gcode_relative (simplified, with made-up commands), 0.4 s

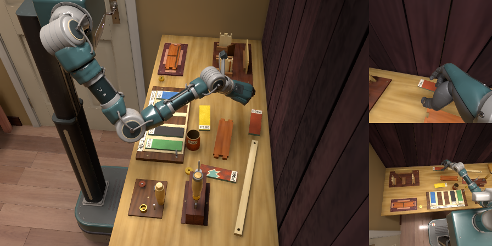R 628 18 167, 8 56 -83, 99 -14 -1, 34, tips 15 13 124, 15 81 125, 6 44 74, -10 40 66, -22 39 59. Base. Camera 483 -1003 1094, -5 67 -74, 100 8 0

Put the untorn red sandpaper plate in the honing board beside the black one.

G91 G1 X14.8 Y0.6 Z-24.2 A0.0 B0.0 C0.0 S35.9
M100 (thumb) -0.1 -1.1 0.0
M100 (index) 0.0 1.1 0.0
